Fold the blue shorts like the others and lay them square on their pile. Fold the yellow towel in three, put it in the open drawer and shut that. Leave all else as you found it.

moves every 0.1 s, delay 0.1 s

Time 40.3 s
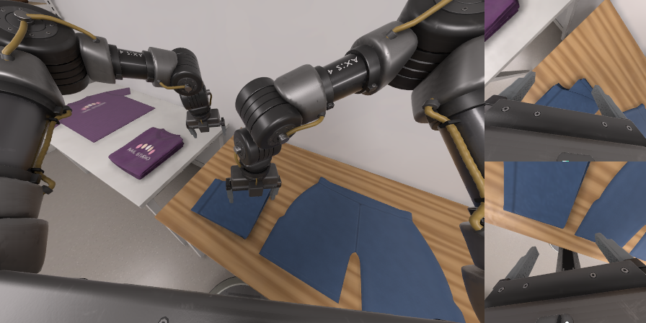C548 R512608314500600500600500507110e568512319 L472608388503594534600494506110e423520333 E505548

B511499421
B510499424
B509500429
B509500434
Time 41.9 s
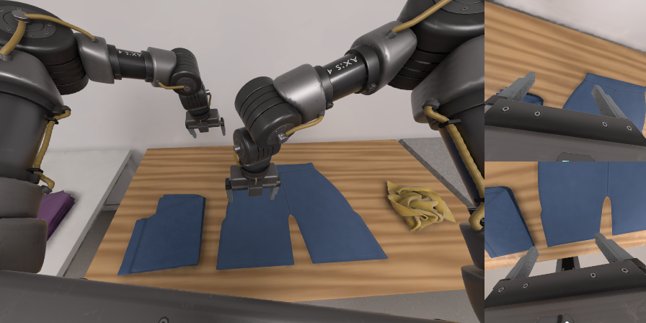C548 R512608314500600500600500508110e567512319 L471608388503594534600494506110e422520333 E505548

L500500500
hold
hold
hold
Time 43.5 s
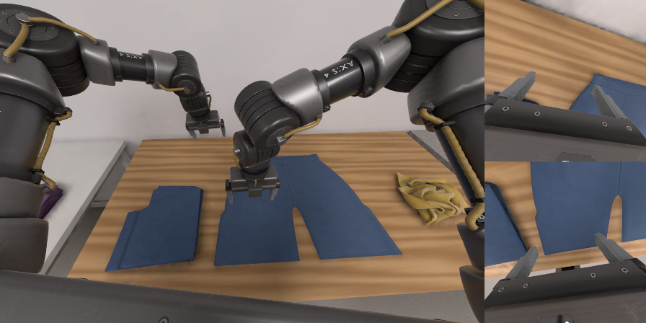C548 R512609314500600500600500508110e567512319 L471609388503594534600494506110e422520333 E505548

hold
hold
hold
hold
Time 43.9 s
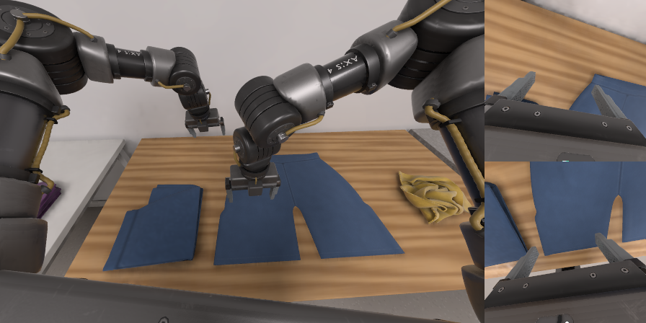C548 R512608314500600500600500508110e567512319 L471607388503594534600494506110e422520333 E505548

R496503494497500500494 L509504501501500501494
R493505487495501500486 L518506502502500501486
R489508482493501500500 L527508504503501501500
R488511480492501499489 L530510505503501502487
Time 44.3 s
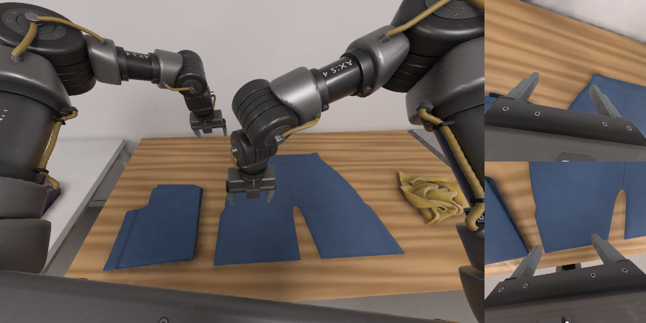C548 R510609311500600496600500507096e566513319 L476609389502593535600495506096e425521334 E505548

R485515477490501499500 L535515506503501502500
R483519475489501499486 L539519506503501502487
R482523473490502500500 L542523507503501502500
R482527473491502500486 L544527507504501502486
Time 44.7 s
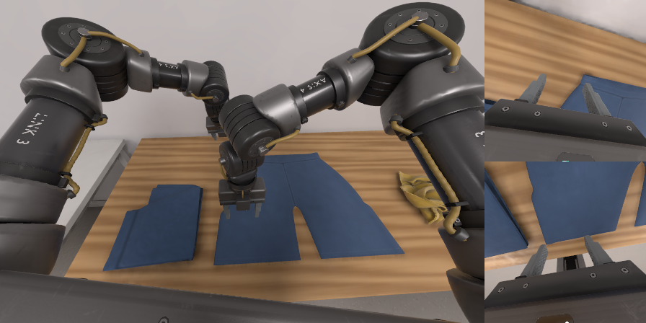C548 R504615302501599483600500506071e561520321 L489615391501592539600497505071e438525336 E505548

R483529474493501500500 L543530507
R484531476495500500500 L540531506502500501500
R485532479497500500500 L535532506e544528498
R487532482 L531532505
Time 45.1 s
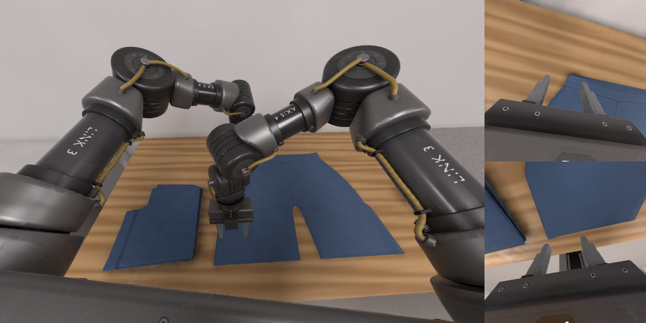C548 R497627293501597474600500505057e552532324 L505626394499591542600499504057e456535337 E505548

R490529486 L526529505e528530496
R492528489 L521528503e521534497
R493525492 L516525503e516531497
R495521493 L512521502
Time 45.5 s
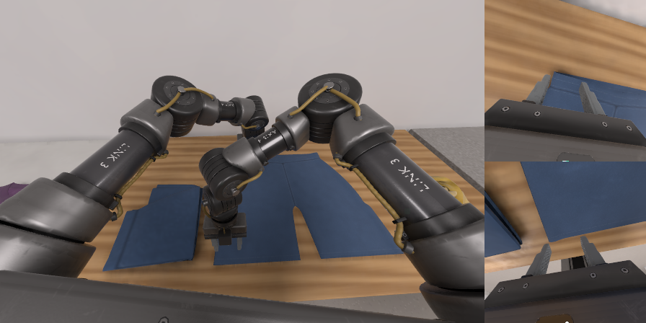C548 R494638288501596474600500504057e545542324 L515638395499591542600499504057e468547336 E505548

R497513495e495510500 L508513501e507517498
Re497502499
hold
hold
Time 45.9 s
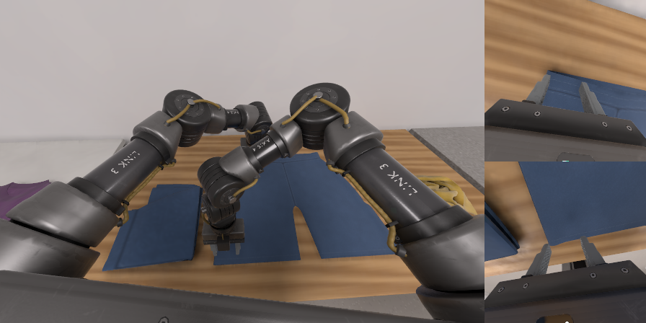C548 R492642286501596474600500504057e543546324 L517642395499591542600499504057e472554335 E505548

hold
R500501500 L500501500
R500503500 L500503500
R500506500 L500505500
R500507500 L500506500
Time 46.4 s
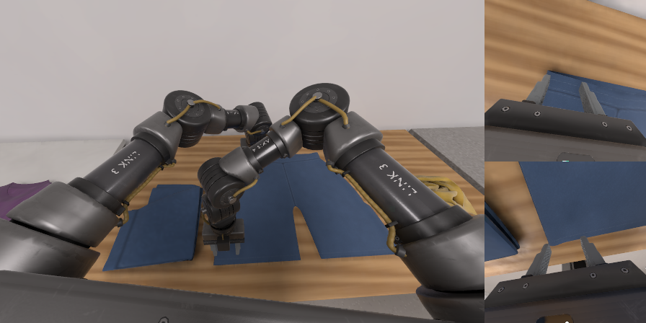C548 R492643286501597474600500504057e542546324 L517642396499591542600499504057e472554335 E505548

R500507500 L500506500
R500506500 L500506500
R500506500 L500506499
R500506500 L500506499
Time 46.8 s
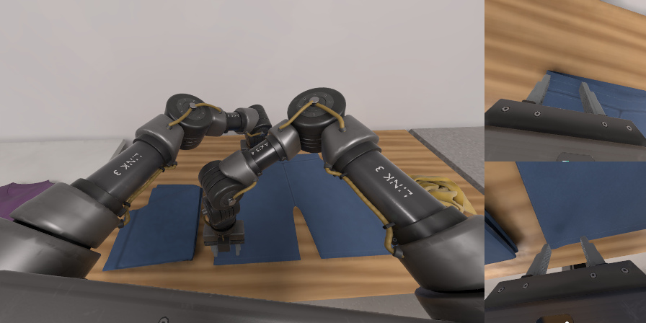C548 R492645286501596474600500504057e542548324 L517645396499591542600499504057e472556335 E505548

R500506500 L500507499
R500506500 L500506500
R500507500 L500506500
R500507500 L500506500501500500500
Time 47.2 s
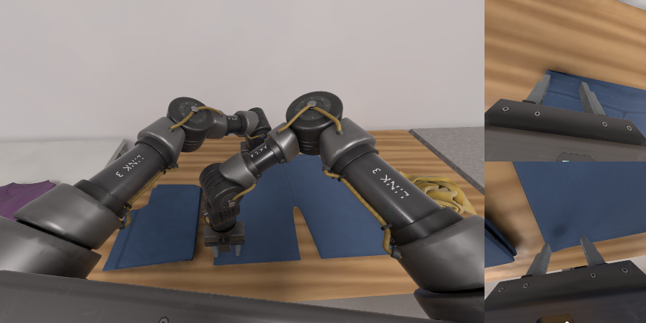C548 R492647286501597474600500504057e542550324 L517647395499591542600499504057e473558334 E505548

R500506500 L500506499
R500506500 L500506499
R500506500 L500506499
R500506500 L500507500
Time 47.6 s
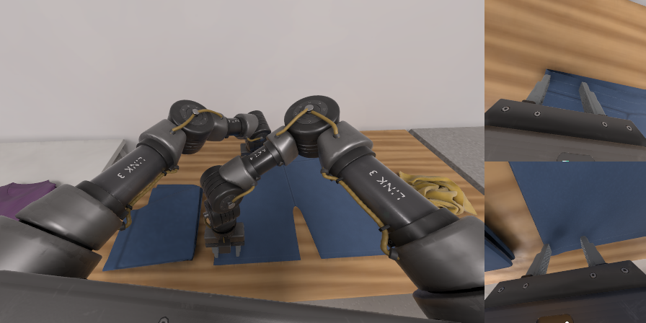C548 R493650286501597474600500504057e542552324 L517649395499590543600499504057e473560334 E505548

R500506500 L500506500500500500497
R500505500501500501497 L500504500
R500499500500500500508 L500500500
hold
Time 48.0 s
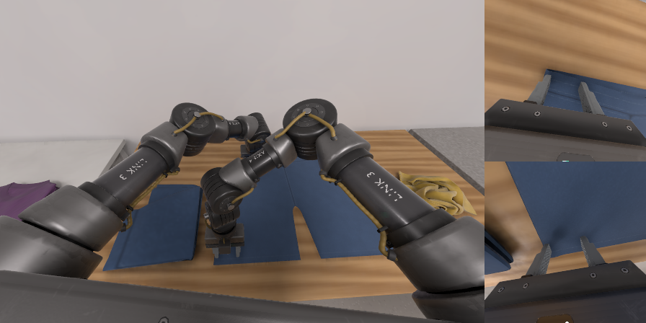C548 R493652287501597474600500504055e541553324 L517651396499590543600499504054e473561334 E505548

hold
hold
hold
hold
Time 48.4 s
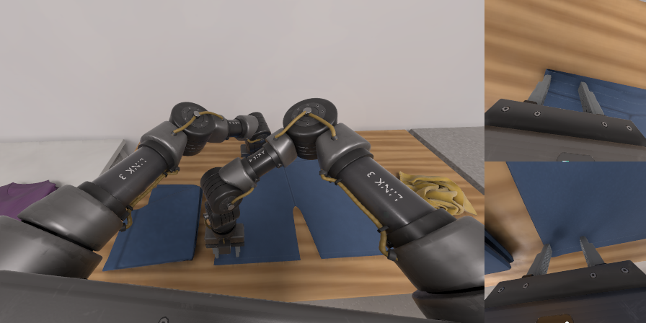C548 R493651286501597474600500504055e541553324 L517651395499590543600499504054e473560334 E505548

L500501500
R500501500 L500502500
R500502500
R500503500 L500503500
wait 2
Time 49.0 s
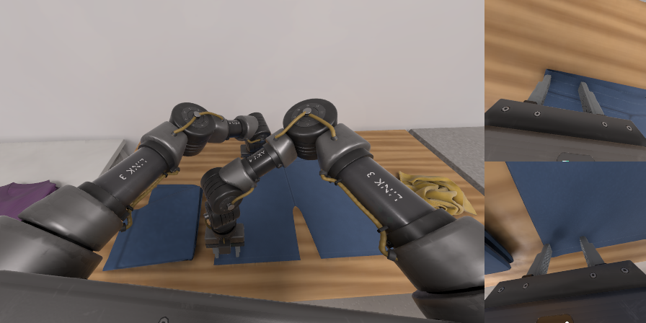C548 R492652287501597474600500504055e541553324 L517651396499590543600499504054e473561334 E505548

R501502500500500501495 L501503500500500500496
R502502500 L502503500
R503503500500500501493 L503503500499500500490
R503502500500500500500 L503504500
